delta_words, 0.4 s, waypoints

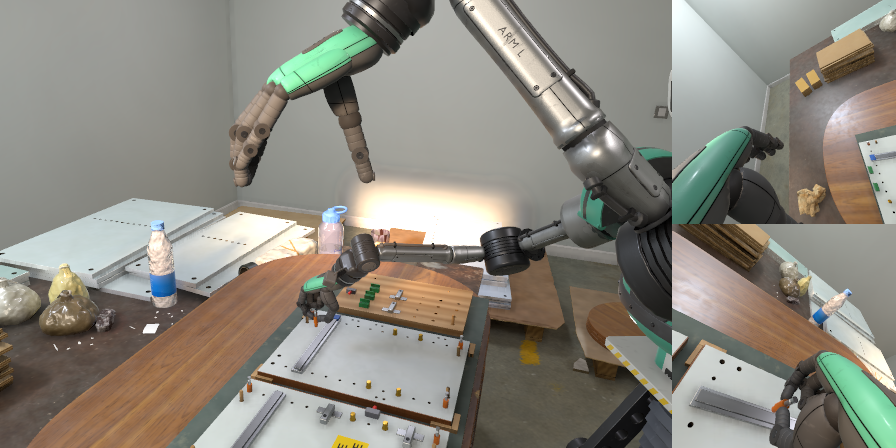R -31 593 1015, -3 100 3, -84 -4 55, 1, tips 18 35 106, 19 56 108, 7 45 64, -10 41 58, -22 41 52. L -26 117 487, 0 100 0, 100 0 4, 96, tips 15 12 123, 21 -106 124, 4 -106 125, -13 -107 122, -28 -104 102. Base. Camera 884, 1 33 94, 100 -2 0

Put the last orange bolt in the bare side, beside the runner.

R left 85 down 21 near 47 tipaway 1 ccw 11 tipleft 1 close 1t501503498i500497498m500500500r500500500l500500500 L right 0 tipaway 0 B500500500
